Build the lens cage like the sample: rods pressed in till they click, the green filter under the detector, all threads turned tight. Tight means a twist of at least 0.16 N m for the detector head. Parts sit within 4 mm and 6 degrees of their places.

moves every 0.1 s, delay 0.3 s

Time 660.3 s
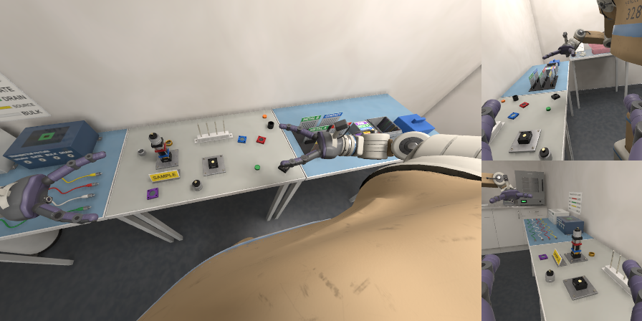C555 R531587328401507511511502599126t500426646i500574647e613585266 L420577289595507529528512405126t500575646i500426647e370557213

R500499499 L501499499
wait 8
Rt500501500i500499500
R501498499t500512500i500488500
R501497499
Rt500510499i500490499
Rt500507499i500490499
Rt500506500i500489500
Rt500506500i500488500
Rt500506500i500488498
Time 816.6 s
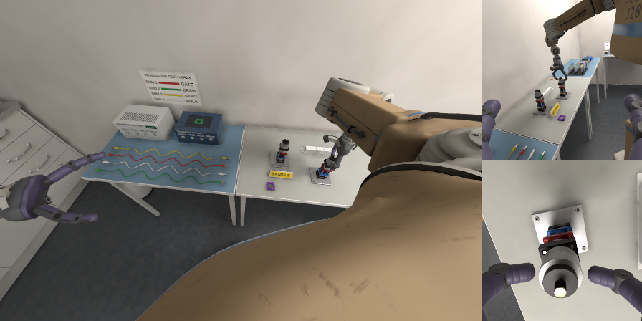C555 R604651358500600500534500594049t500467630i500532630e561558337 L420578289595507529528512405126t500575646i500426647e374563218

R500499499500501500500t500505500i500495500
hold
R500498499501502499500
R500498498501503499500t500506500i500495500
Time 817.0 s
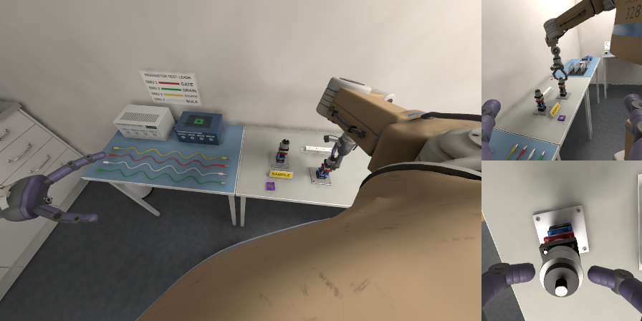C555 R604651357500600499534501594049t500467630i500532630e562558337 L420578289595507529528512405126t500575646i500426647e374563218

R499498498500504500500i500495500
R500498499500510501500t500499500
R500499499500527500500t500500499i500497499
R500499499500544500500t500505498i500492497e504486504
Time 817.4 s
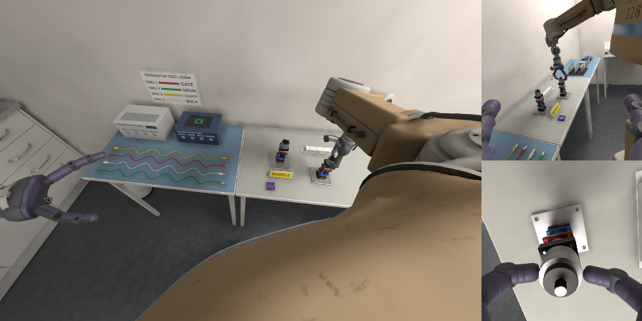C555 R604651357500600500537500593038t500472630i500527630e561558337 L420578289595507529528512405126t500575646i500426647e374563218

R500498498500551500500t500509496i500488494
R500498498500552500500t500509496i500487494
R501498498500553500500t500510496i500486494
R500498498500553499500t500509497
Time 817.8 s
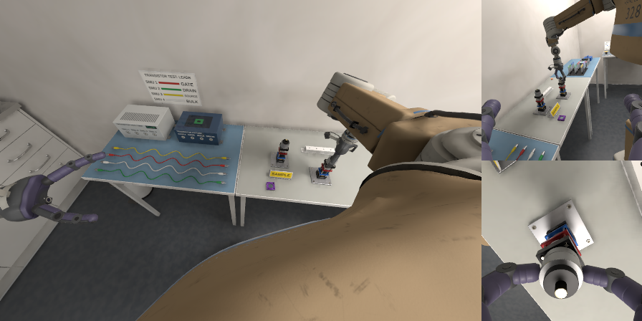C555 R604651358500600500570500571035t500473630i500525630e562555338 L420578289595507529528512405126t500575646i500426647e374563218

R500498498500553499500
R500498498500553500500e510484502
R500498498500553500500
R500498498500553500500
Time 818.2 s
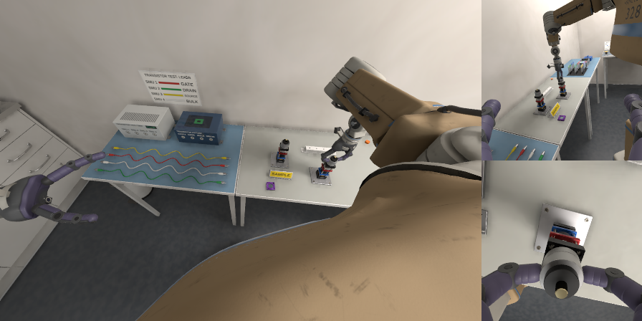C555 R604651357500600500600500500034t500474629i500525630e564549339 L420578289595507529528512405126t500575646i500426647e374563217

R500498498500553500500e503492499
R500498498500552499500e499498500
R499498498500552499500e499499501
R499498498500553500500e499500500
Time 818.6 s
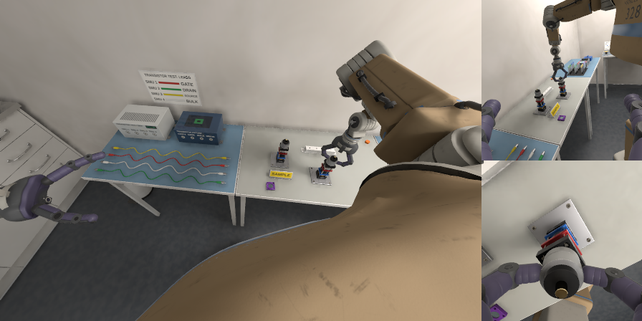C555 R604651357500600500569500428034t500475630i500524630e569542340 L420578289595507529528512405126t500575646i500426647e374563217

R499498498500554500500e499500500
R499498498500553500500e498500500
R499498498500553500500e499500500
R499498499500553500500e499501500
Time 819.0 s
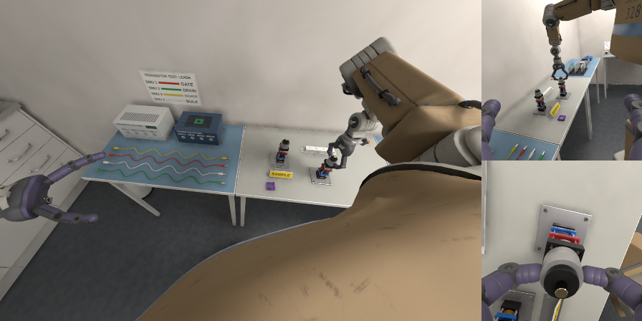C555 R604651357500600500497500400034t500475630i500524630e569542340 L420578289595507529528512405126t500575646i500426647e374563218

R499498499500553500500e499501500
R499497499500552500500e498500500
R499497499500552500500e499499500
R499498499500552500500e501498500
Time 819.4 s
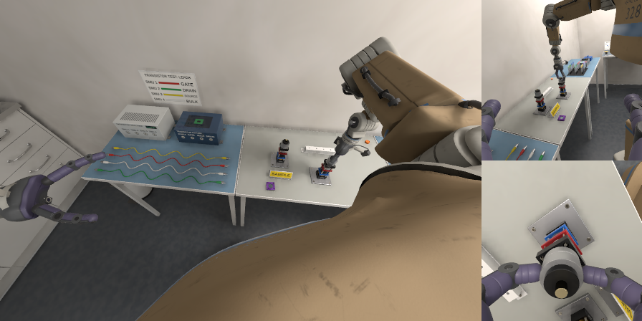C555 R604651357500600500425500434034t500475630i500524630e569542340 L419578289595507529528512405126t500575646i500426647e373563218

R499498499500553500500e500500500
R499498499500550500500e498502500
R499498499500531500500
R500498499500511500500
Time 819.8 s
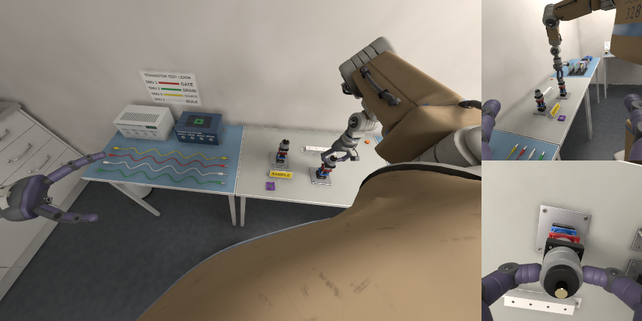C555 R604651357500600500400500506034t500475630i500524630e569541340 L420578289595507529528512405126t500575646i500426647e373563218

hold
hold
Rt500507497i500489496
R499498499500498500500t500502499i500496499
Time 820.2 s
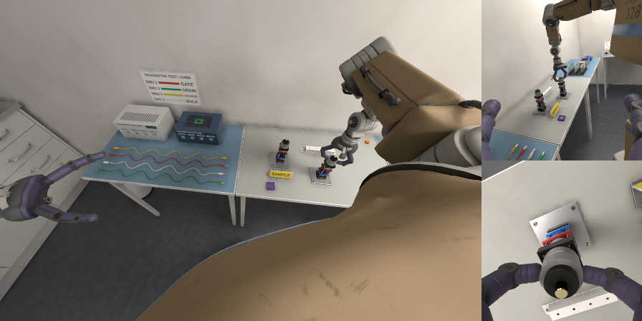C555 R604651357500600499414501552034t500474630i500524630e569541340 L419578289595507529528512405126t500575646i500426647e374563218

R499498499500495500500t500499500i500501500
R500498498500490500500t500497500i500503500
R500498498501473500500t500495501i500505500
R501498498500455500500t500494501i500507500
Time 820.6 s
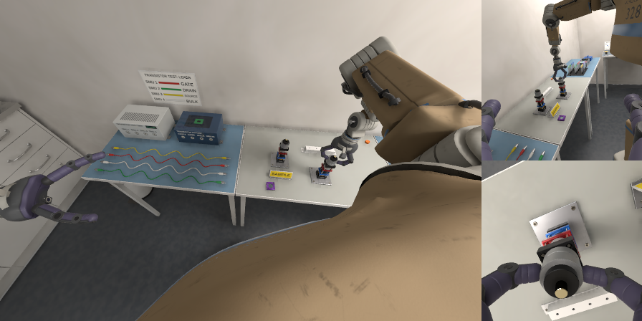C555 R604651357500600499413501550035t500474630i500525630e569541340 L419578289595507529528512405126t500575646i500426647e374563218

R501498498500448500500t500496500i500505500
R500499498500446501500
R500499498500446501500
R500498498500446500500
